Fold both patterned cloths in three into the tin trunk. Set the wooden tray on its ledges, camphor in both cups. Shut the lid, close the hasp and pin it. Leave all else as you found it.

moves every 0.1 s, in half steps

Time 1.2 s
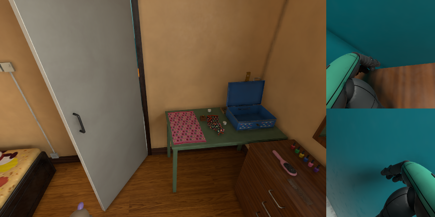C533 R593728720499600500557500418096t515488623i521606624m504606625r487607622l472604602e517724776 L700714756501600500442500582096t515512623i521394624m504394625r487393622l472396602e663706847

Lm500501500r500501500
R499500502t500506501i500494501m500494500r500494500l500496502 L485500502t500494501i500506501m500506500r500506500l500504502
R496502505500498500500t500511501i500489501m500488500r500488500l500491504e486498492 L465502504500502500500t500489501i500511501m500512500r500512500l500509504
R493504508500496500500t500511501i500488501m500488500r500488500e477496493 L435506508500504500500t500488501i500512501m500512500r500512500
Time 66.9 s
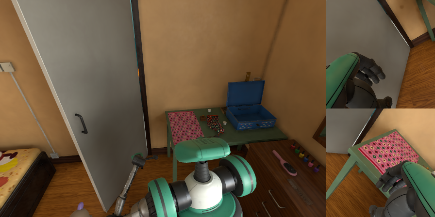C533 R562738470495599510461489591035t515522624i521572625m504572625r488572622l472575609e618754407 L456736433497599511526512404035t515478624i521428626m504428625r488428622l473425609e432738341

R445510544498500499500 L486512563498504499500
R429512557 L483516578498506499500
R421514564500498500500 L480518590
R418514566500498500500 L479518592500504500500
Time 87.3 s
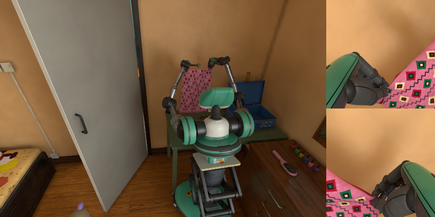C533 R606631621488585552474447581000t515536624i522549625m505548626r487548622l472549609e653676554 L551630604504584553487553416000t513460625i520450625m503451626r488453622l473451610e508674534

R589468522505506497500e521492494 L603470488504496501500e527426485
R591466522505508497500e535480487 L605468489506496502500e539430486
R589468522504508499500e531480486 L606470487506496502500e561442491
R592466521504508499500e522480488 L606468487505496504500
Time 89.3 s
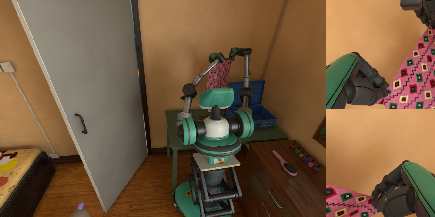C533 R653614633497581559482441579000t515536624i522549625m505548626r487548622l472549609e664663546 L605614598496580560492559420000t514460625i520450626m503451626r488453622l473451610e544642518

B500495478
B500493463
B499490450
B498488439
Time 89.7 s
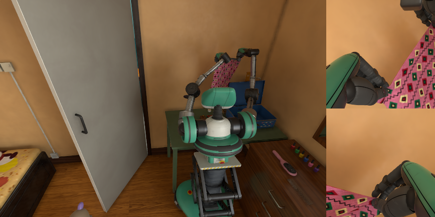C533 R672614626503581559489442580000t515536624i522549625m505548626r487548622l472549609e675663539 L621614596502580560484559421000t514460625i520450626m503451626r488453622l473451610e553642523

B498486431
B499485426
B499485424
B498485426
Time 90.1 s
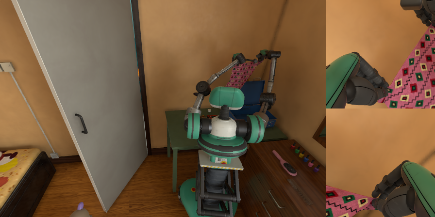C533 R713614605515581557506441581000t515536624i522549625m505548626r487548622l472549609e697663519 L656614586514580558468559426000t514460625i520450626m503451626r488453622l473451610e574642528

B498486431
B499488440
B499491450
B499493464
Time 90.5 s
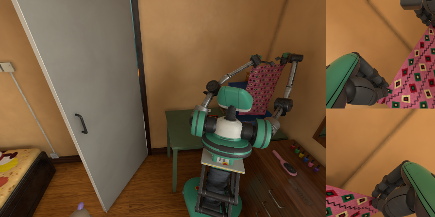C533 R743614580525581554521441578000t515536624i522549625m505548626r487548622l472549609e711663499 L684614572524580555456559433000t514460625i520450626m503451626r488453622l473451610e592642530

B500496479
hold
hold
hold
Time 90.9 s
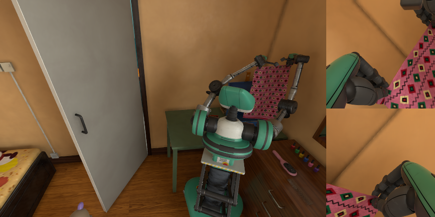C533 R748614575527581553523441578000t515536624i522549625m505548626r487548622l472549609e714663494 L689614569526580554453559434000t514460625i520450626m503451626r488453622l473451610e596642529

hold
hold
hold
hold
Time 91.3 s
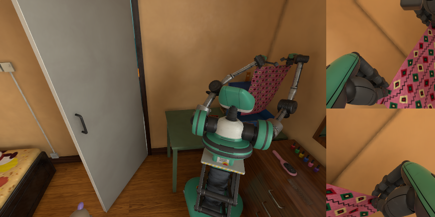C533 R748614575527581553523441578000t515536624i522549625m505548626r487548622l472549609e714663494 L689614569526580554453559434000t514460625i520450626m503451626r488453622l473451610e596642530

hold
L498498499500500500500
hold
hold
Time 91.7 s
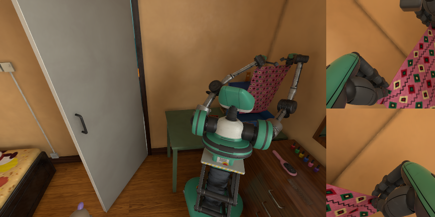C533 R747614575527581553523441578000t515536624i522549625m505548626r487548622l472549609e714663494 L689614569526580554453559434000t513460625i520450625m503451626r488453622l473451610e596641529

L498500501
hold
hold
hold
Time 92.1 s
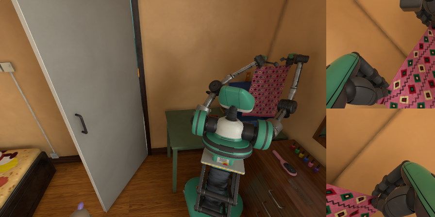C533 R747614575527581553523441578000t515536624i522549625m505548626r487548622l472549609e714663494 L689614569526580554453559434000t513460625i520450625m503451626r488453622l473451610e596641529

hold
hold
hold
hold
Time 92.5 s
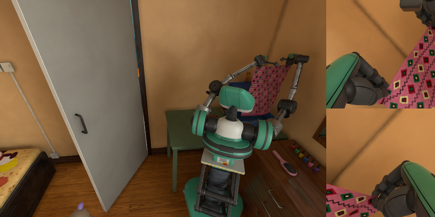C533 R747614575527581553523441578000t515536624i522549625m505548626r487548622l472549609e714663494 L689614569526580554453559434000t513460625i520450625m503451626r488453622l473451610e596641529

hold
hold
hold
hold
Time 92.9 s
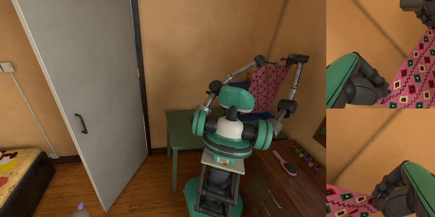C533 R747614575527581553523441578000t515536624i522549625m505548626r487548622l472549609e714663494 L689614569526580554453559434000t513460625i520450625m503451626r488453622l473451610e596642529

hold
hold
hold
hold
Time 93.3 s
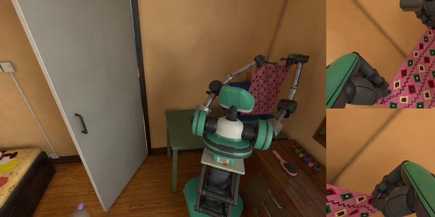C533 R747614575527581553523441578000t515536624i522549625m505548626r487548622l472549609e714663494 L689614569526580554453559434000t513460625i520450625m503451626r488453622l473451610e596642529

hold
hold
hold
hold
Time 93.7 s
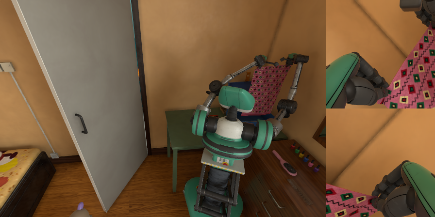C533 R747614575527581553523441578000t515536624i522549625m505548626r487548622l472549609e714663494 L689614569526580554453559434000t513460625i520450625m503451626r488453622l473451610e596642529

hold
hold
hold
hold
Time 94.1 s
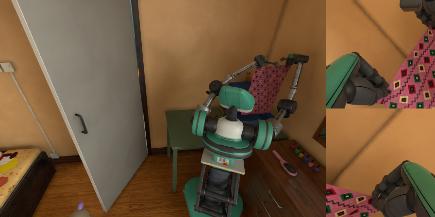C533 R747614575527581553523441578000t515536624i522549625m505548626r487548622l472549609e714663494 L689614569526580554453559434000t513460625i520450625m503451626r488453622l473451610e596642529

hold
hold
hold
hold
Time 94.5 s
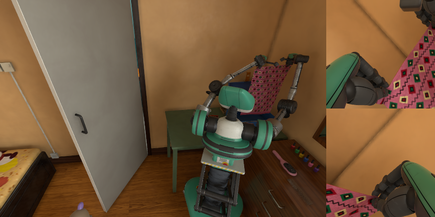C533 R747614575527581553523441578000t515536624i522549625m505548626r487548622l472549609e714663494 L689614569526580554453559434000t513460625i520450625m503451626r488453622l473451610e596642529

hold
hold
hold
hold
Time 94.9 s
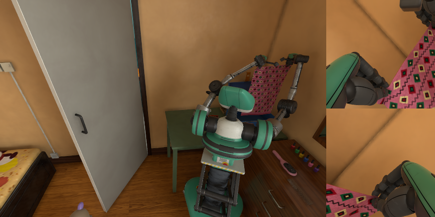C533 R747614575527581553523441578000t515536624i522549625m505548626r487548622l472549609e714663494 L689614569526580554453559434000t513460625i520450625m503451626r488453622l473451610e596642529

hold
hold
hold
hold
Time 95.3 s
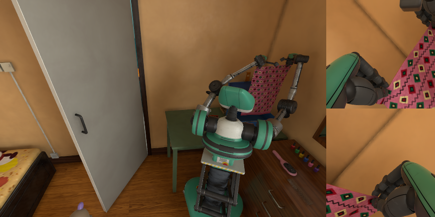C533 R747614575527581553523441578000t515536624i522549625m505548626r487548622l472549609e714663494 L689614569526580554453559434000t513460625i520450625m503451626r488453622l473451610e596642529

hold
hold
hold
hold
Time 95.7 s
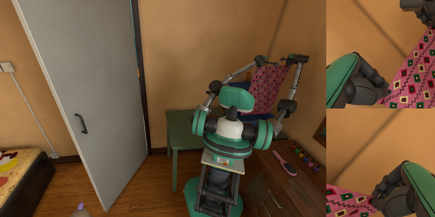C533 R747614575527581553523441578000t515536624i522549625m505548626r487548622l472549609e714663494 L689614569526580554453559434000t513460625i520450625m503451626r488453622l473451610e596642529

hold
hold
hold
hold
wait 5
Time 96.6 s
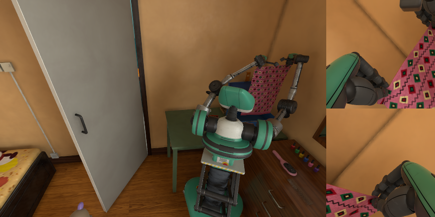C533 R747614575527581553523441578000t515536624i522549625m505548626r487548622l472549609e714663494 L689614569526580554453559434000t513460625i520450625m503451626r488453622l473451610e596642529

hold
hold
hold
hold
hold
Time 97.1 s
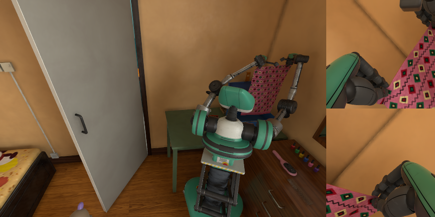C533 R747614575527581553523441578000t515536624i522549625m505548626r487548622l472549609e714663494 L689614569526580554453559434000t513460625i520450625m503451626r488453622l473451610e596642529

hold
hold
hold
hold
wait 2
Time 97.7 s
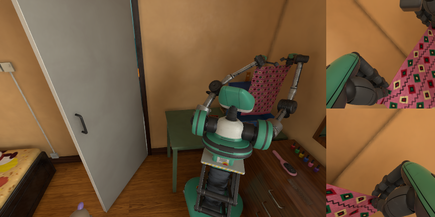C533 R747614575527581553523441578000t515536624i522549625m505548626r487548622l472549609e714663494 L689614569526580554453559434000t513460625i520450625m503451626r488453622l473451610e596642529

hold
hold
hold
hold
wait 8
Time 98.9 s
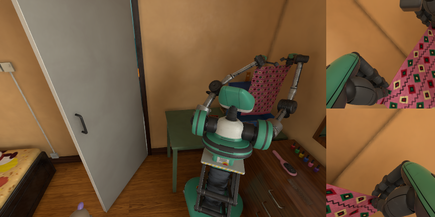C533 R747614575527581553523441578000t515536624i522549625m505548626r487548622l472549609e714663494 L689614569526580554453559434000t513460625i520450625m503451626r488453622l473451610e596642529

hold
hold
hold
hold
hold
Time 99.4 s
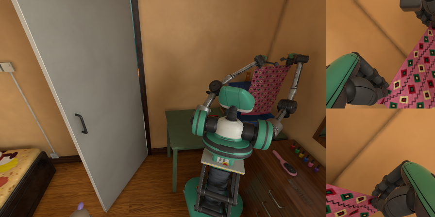C533 R747614575527581553523441578000t515536624i522549625m505548626r487548622l472549609e714663494 L689614569526580554453559434000t513460625i520450625m503451626r488453622l473451610e596642529

hold
hold
hold
hold
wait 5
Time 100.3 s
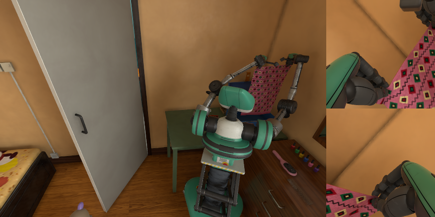C533 R747614575527581553523441578000t515536624i522549625m505548626r487548622l472549609e714663494 L689614569526580554453559434000t513460625i520450625m503451626r488453622l473451610e596642529

hold
hold
hold
hold
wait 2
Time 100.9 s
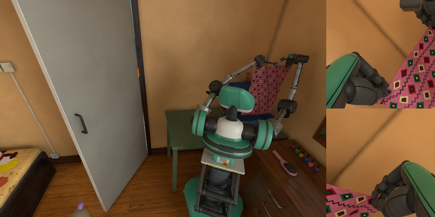C533 R747614575527581553523441578000t515536624i522549625m505548626r487548622l472549609e714663494 L689614569526580554453559434000t513460625i520450625m503451626r488453622l473451610e596642529

hold
hold
hold
hold
hold
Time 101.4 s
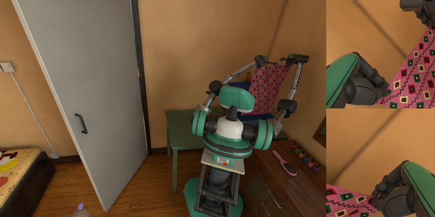C533 R747614575527581553523441578000t515536624i522549625m505548626r487548622l472549609e714663494 L689614569526580554453559434000t513460625i520450625m503451626r488453622l473451610e596642529

hold
hold
hold
hold
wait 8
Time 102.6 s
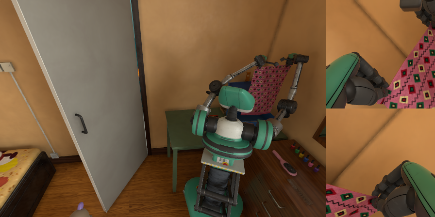C533 R747614575527581553523441578000t515536624i522549625m505548626r487548622l472549609e714663494 L689614569526580554453559434000t513460625i520450625m503451626r488453622l473451610e596642529

hold
hold
hold
hold
hold
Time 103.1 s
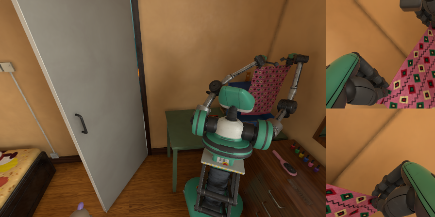C533 R747614575527581553523441578000t515536624i522549625m505548626r487548622l472549609e714663494 L689614569526580554453559434000t513460625i520450625m503451626r488453622l473451610e596642529

hold
hold
hold
hold
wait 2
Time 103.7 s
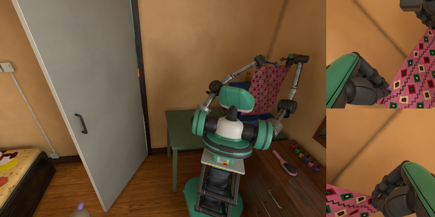C533 R747614575527581553523441578000t515536624i522549625m505548626r487548622l472549609e714663494 L689614569526580554453559434000t513460625i520450625m503451626r488453622l473451610e596642529

hold
hold
hold
hold
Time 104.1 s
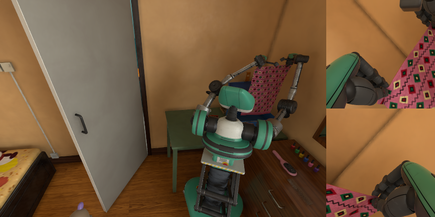C533 R747614575527581553523441578000t515536624i522549625m505548626r487548622l472549609e714663494 L689614569526580554453559434000t513460625i520450625m503451626r488453622l473451610e596642529

hold
hold
hold
hold
hold
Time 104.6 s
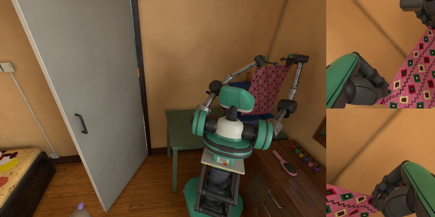C533 R747614575527581553523441578000t515536624i522549625m505548626r487548622l472549609e714663494 L689614569526580554453559434000t513460625i520450625m503451626r488453622l473451610e596642529

hold
hold
hold
hold
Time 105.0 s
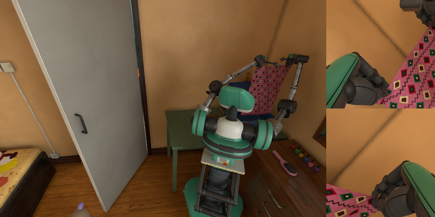C533 R747614575527581553523441578000t515536624i522549625m505548626r487548622l472549609e714663494 L689614569526580554453559434000t513460625i520450625m503451626r488453622l473451610e596642529

hold
hold
hold
hold
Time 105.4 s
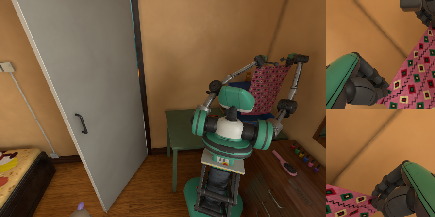C533 R747614575527581553523441578000t515536624i522549625m505548626r487548622l472549609e714663494 L689614569526580554453559434000t513460625i520450625m503451626r488453622l473451610e596642529

hold
hold
hold
hold
